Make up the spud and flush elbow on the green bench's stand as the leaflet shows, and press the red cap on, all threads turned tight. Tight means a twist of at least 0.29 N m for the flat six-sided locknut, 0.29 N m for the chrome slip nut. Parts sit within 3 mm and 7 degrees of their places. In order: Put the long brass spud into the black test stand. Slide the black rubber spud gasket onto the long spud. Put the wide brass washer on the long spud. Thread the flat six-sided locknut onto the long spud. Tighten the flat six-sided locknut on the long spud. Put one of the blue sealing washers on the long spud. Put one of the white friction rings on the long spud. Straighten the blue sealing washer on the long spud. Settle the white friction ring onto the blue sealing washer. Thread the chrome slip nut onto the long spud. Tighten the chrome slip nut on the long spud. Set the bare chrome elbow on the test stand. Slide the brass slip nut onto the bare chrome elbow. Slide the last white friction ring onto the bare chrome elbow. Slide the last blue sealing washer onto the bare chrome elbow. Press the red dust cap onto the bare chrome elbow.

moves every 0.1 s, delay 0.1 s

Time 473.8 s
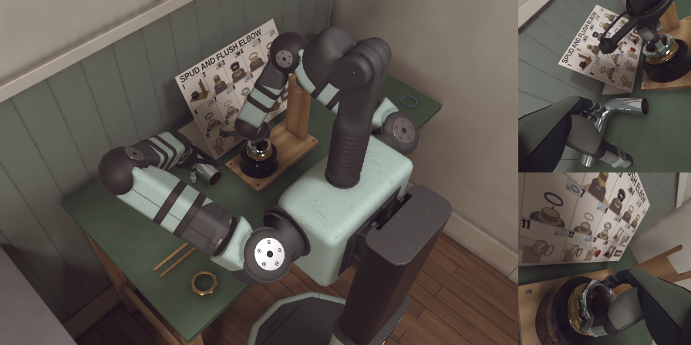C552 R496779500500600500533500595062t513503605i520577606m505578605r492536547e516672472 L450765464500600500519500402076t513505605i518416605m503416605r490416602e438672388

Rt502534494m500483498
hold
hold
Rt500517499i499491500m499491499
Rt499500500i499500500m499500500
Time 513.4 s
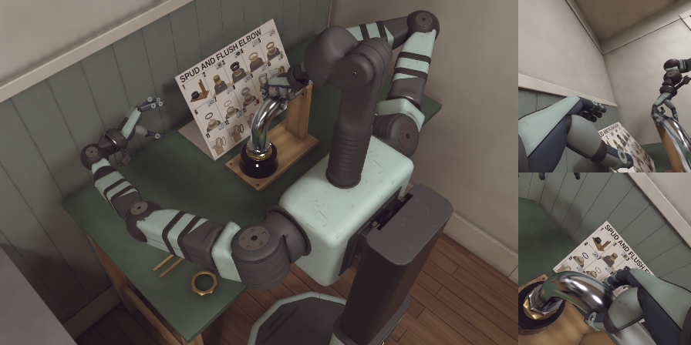C552 R509745512491599496426496567045t513513605i520570605m505570605r492536547e597680504 L431736482583539540496576435076t513505604i518416606m503417605r490417602e436727396

hold
Ri500501500m500501500
R501501498t500500499i500501500m500501500
Rt500498500i500503500m500503500
Rt500493500i500506500m500506500r500499502
Rt500488500i500509500m500509500r500499504
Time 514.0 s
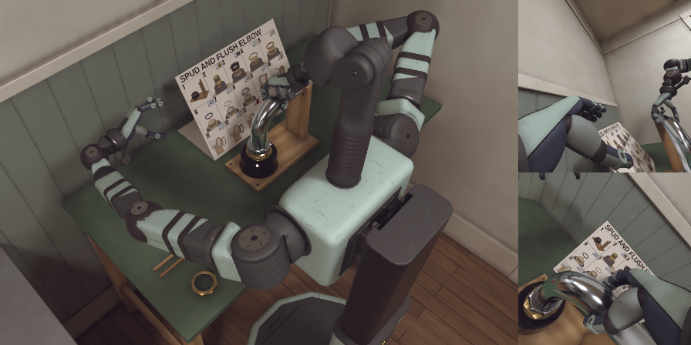C552 R509745512491600496426496567050t513510604i520573605m505573605r492536547e597680504 L431736482583539540496576435076t513505604i518416606m503417605r490417602e436727396

R501501499500501500500t500488500i500508500m500510500r500498508
Rt500490500i500509499m500510500r500498508
Rt500495500m500506500r500500506
Ri500503500m500502500r500500506
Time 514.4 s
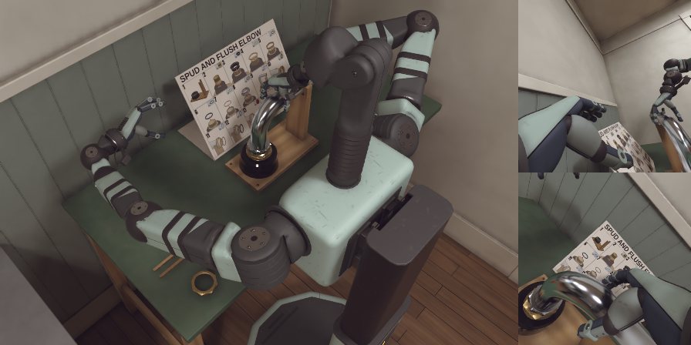C552 R509745512491600497427495568077t512495605i520585605m505585606r492533554e596679504 L431736482583539540496576435076t513505604i518416606m503417605r490417602e436727396

Ri500499501m500499500r499500506
R501502499m500498500
R501497499i500497500m500498500
R501491499i500499500m500498500r500501503
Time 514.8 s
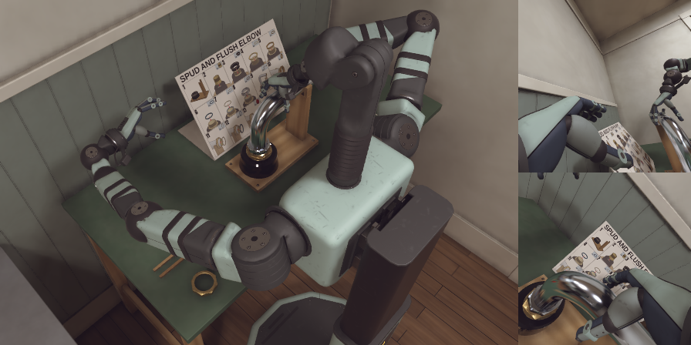C552 R509745512491600497427495568078t512495605i520586605m505585605r491533557e596679504 L431736482583539540496576435076t513505604i518416606m503417605r490417602e436727396

R500482500i500499500r500501500
R500476499r501500497
R500478498i500499500r501500496
R501485498e499498499
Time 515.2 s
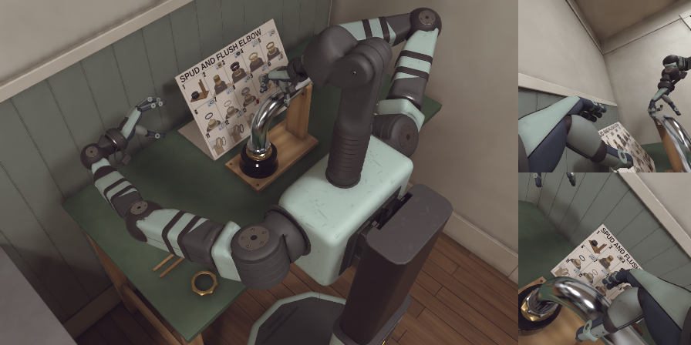C552 R509737512491599496427496568076t512495605i520584606m505584605r491534558e598676502 L431736483583539540496576435076t513505604i518416606m503417605r490417602e436727396

R500492499
hold
hold
hold
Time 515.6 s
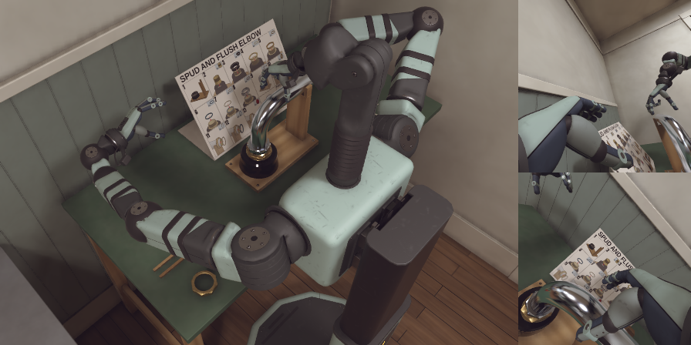C552 R509735512491599496427496568076t512495605i520583606m505584605r492534556e598676502 L431736482583539540496576435076t513505604i518416606m503417605r490417602e436727396

R495499491499497500500t500498500i500502500m500502500
R488499481496493501500t500497500i500504500m500504500
R479498470494489501500m500503500
R473498462492486501500
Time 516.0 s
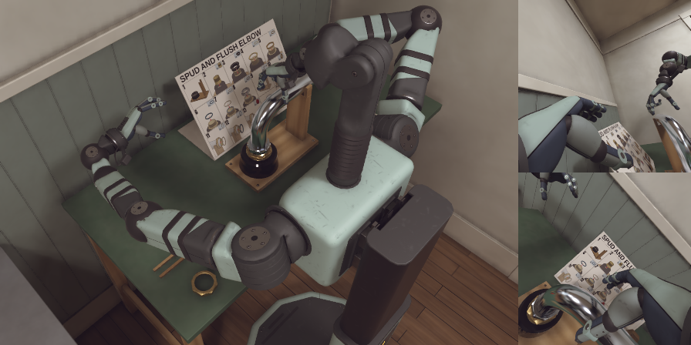C552 R507735508491599493423497564080t512493604i520586605m505585606r492534556e596675502 L431736482583539540496576435076t513505604i518416606m503417605r490417602e436727396

R470500456491484502500
R471503454492485502500
R475509453493487501500
R479515452493489501500e466502505
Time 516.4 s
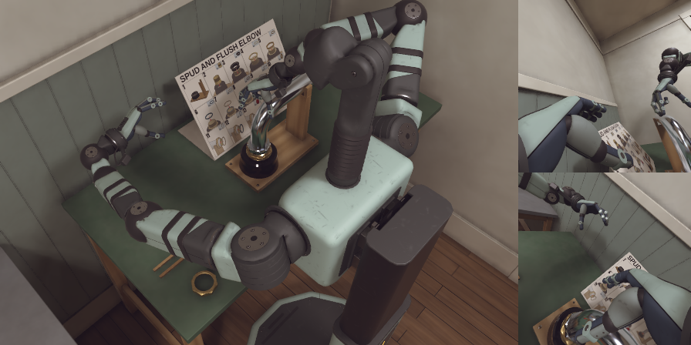C552 R493735488492597478410503544080t512492604i520585606m505587606r492534556e582670503 L431736482583539540496576435076t513505604i518416606m503417605r490417602e436727396

R482521452494491502500
R485524452495492502500
R487525453496493501500
R487525453496493501500
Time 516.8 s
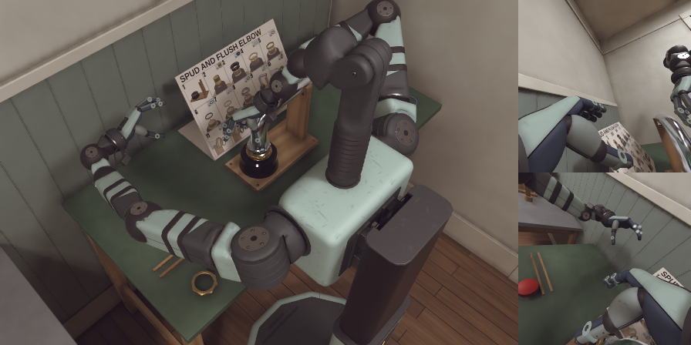C552 R485744469494595470405504532080t512492604i520585606m505587606r492534556e570671504 L431736482583539540496576435076t513505604i518416606m503417605r490417602e436727396

R486526452496493501500
R486526453496493501500
R487525454496493501500e455522493
R487525454496493501500
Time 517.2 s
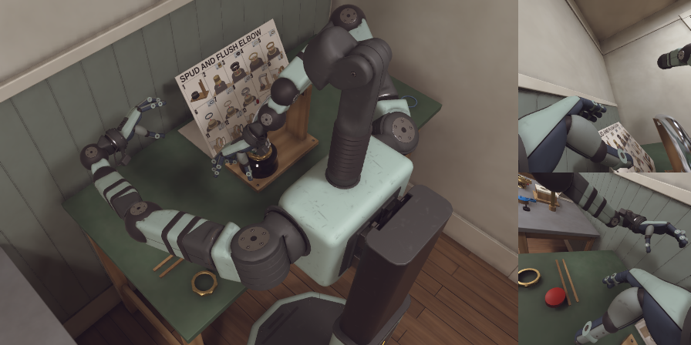C552 R478757446498593464402505520080t512492604i520585606m505587606r492534556e544678501 L430736482583539540496576435076t513505604i518416606m503417605r490417602e436727396

R486526454495493501500
R486527455495492501500
R486529455495491502500
R485530457494489502500
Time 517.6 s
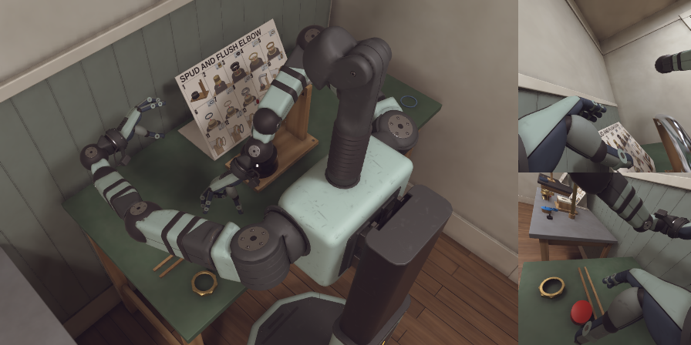C552 R472767428501591458401505509080t512492604i520585606m505587606r492534556e530687496 L430736482583539540496576435076t513505604i518416606m503417605r490417602e436727396

R484531458493488502500
R484531460492487502500e479544484
R485531462492487502500e482542481
R487528465493488502500e484537478
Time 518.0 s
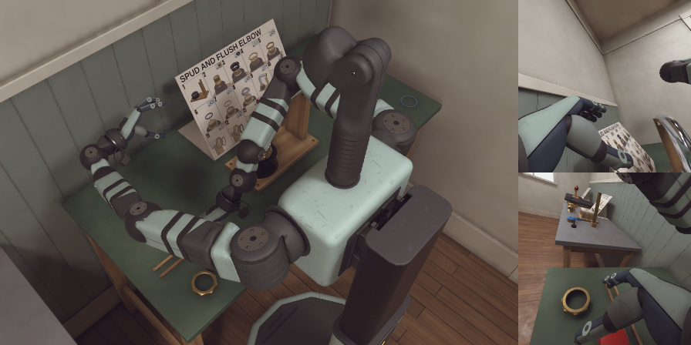C552 R464782407508585449401503488080t512492604i520585606m505587606r492534556e516708486 L430736482583539540496576435076t513505604i518416606m503417605r490417602e436727396

R490521473495490501500e489527482
R494514482496494501500
R498507492498497501500
hold
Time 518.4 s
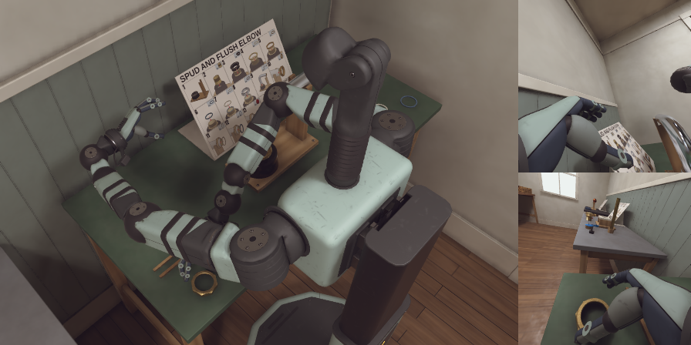C552 R460791397514582444403500476080t512492604i520585606m505587606r492534556e513717480 L430736482583539540496576435076t513505604i518416606m503417605r490417602e436727395

hold
hold
hold
hold
hold
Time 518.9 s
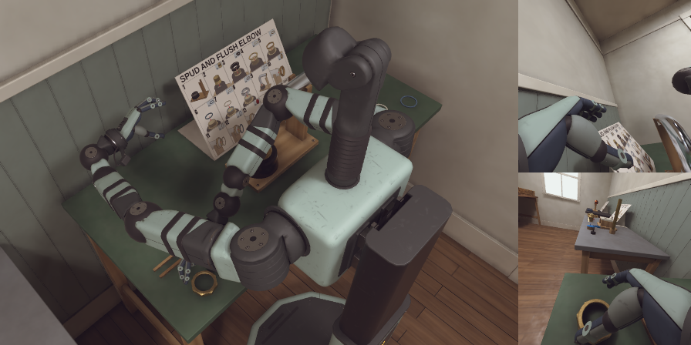C552 R460791397514582444403500475080t512492604i520585606m505587606r492534556e513717480 L430736482583539540496576435076t513505604i518416606m503417605r490417602e436727396

hold
R502499502
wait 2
R501500500
hold
R501503500500501500500
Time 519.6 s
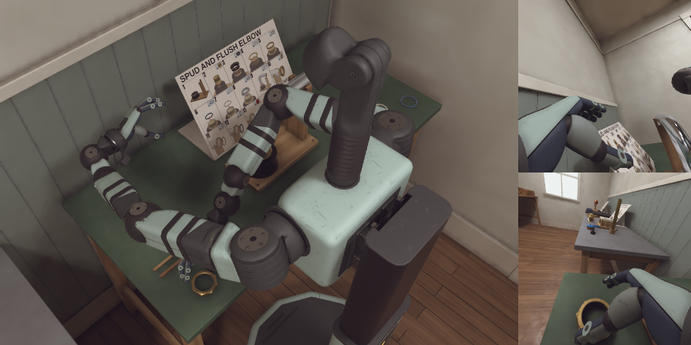C552 R460791397514582444403500475080t512492604i520585606m505587606r492534556e513717480 L430736482583539540496576435076t513505604i518416606m503417605r490417602e436727396

R501509501500502500500
R502515502500502500500
R502519501
R501518501500501500500
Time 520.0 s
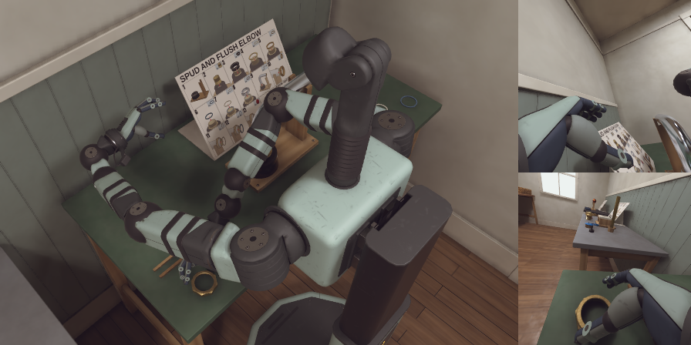C552 R460796398513582444403500477080t512492604i520585606m505587606r492534556e513721479 L430736482583539540496576435076t513505604i518416606m503417605r490417602e436727396

R502515500
R502510500
hold
R501501500
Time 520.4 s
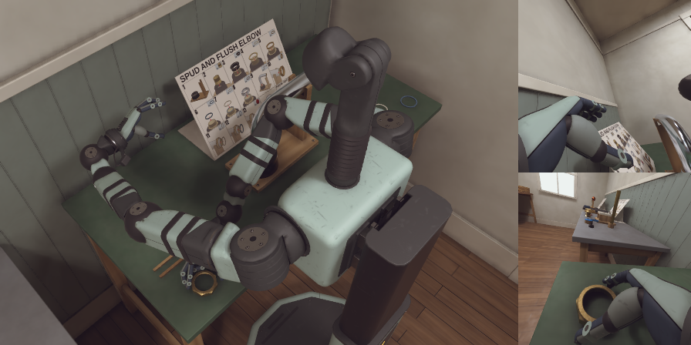C552 R460802398513582444402500478080t512492604i520585606m505587606r492534556e513725478 L430736482583539540496576435076t513505604i518416606m503417605r490417602e436727396

R501500500
hold
Rt500506501i500499500m500497500
Rt500507501i500497500m500496500
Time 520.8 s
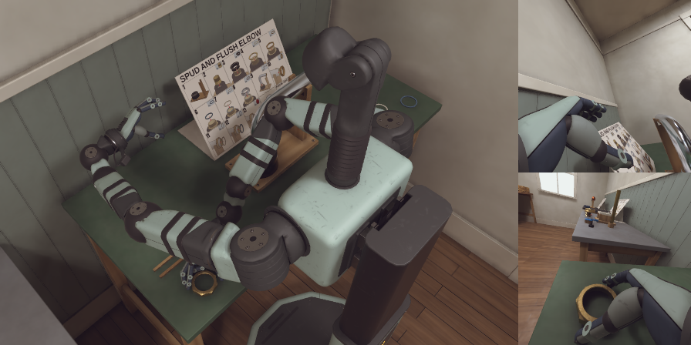C552 R460802398513582444402500478079t513493604i520584606m505586605r492534556e513725478 L430736482583539540496576435076t513505604i518416606m503417605r490417602e436727396

Ri500498499m500496499
Rt500504500i500501499m500496500
Rt500503500m500495500
Ri500498499m500495500
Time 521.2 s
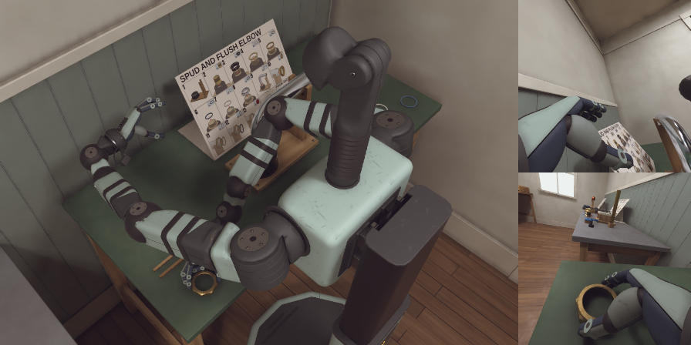C552 R460802398513582444402500478069t513500605i520582606m505581605r492534556e513725478 L430736482583539540496576435076t513505604i518416606m503417605r490417602e436727396

Rt500503500m500495500
Rt500498500i500496500m500501500
Ri500495500m500501500
Ri500494500
Rt500503500i500499500m500498500
Rt500514501i500496501m500493500r500500498
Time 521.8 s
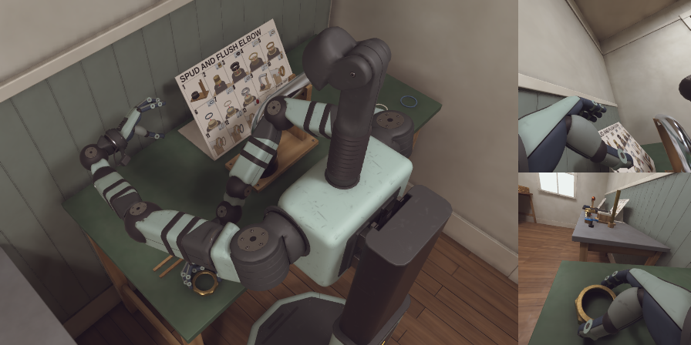C552 R460802398513582444402500478066t512499605i520577605m505579605r492534556e513725478 L430736482583539540496576435076t513505604i518416606m503417605r490417602e436727396

Rt501523500i499492501m500489500
Rt501523499i499488500m500489499r500500497
Rt501523499i499487500m500488499
Rr500500498
Rr500500498
Rr500500498
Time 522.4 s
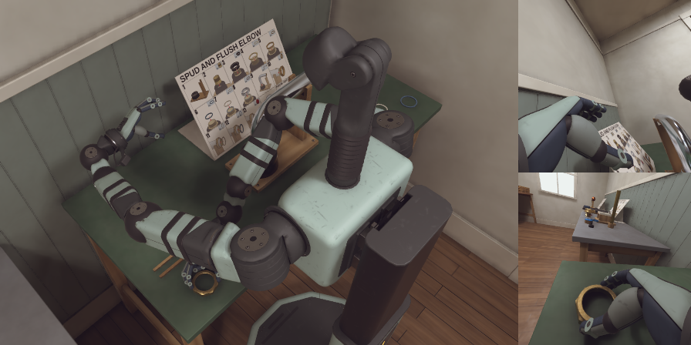C552 R460802398513582444402500478062t512502605i520576606m505577605r492534551e513725478 L430736482583539540496576435076t513505604i518416606m503417605r490417602e436727396

hold
R501496500t502522499r500500498
R501488500
R503480505501500500500
R508474513504501499500t501523498i499494500m500484498r499501498
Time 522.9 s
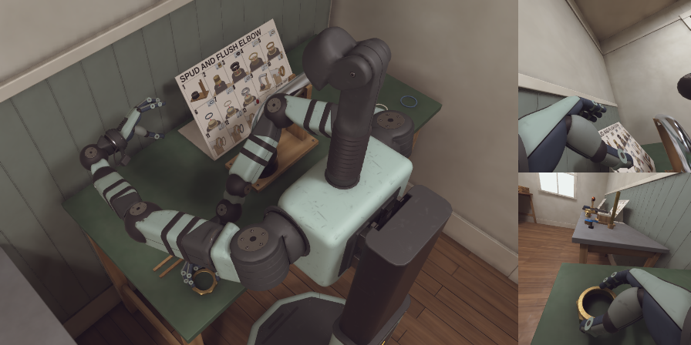C552 R460798399513582444402501478058t513503605i520571606m505578605r492534549e513721479 L430736482583539540496576435076t513505604i518416606m503417605r490417602e436727396

R515472524507501498500
R522473534509501497500e514464524
R525475540510501496500
R526476542511501496500r500501499
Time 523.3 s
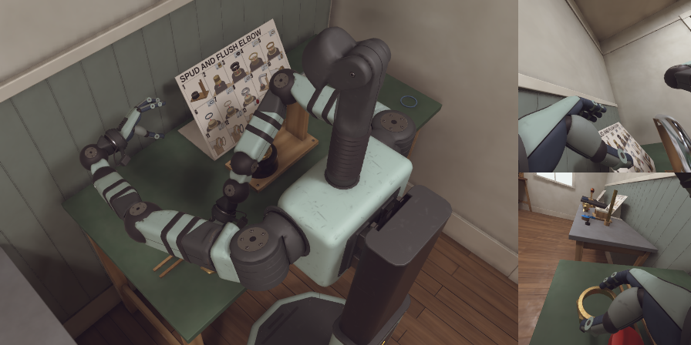C552 R467788410515587453402506480058t513504605i520571606m504578605r491535547e516709486 L430736482583539540496576435076t513505604i518416606m503417605r490417602e436727396

R526476543512501496500
R526476543512501495500
R526478542511501495500
R527479542511501495500e529468512
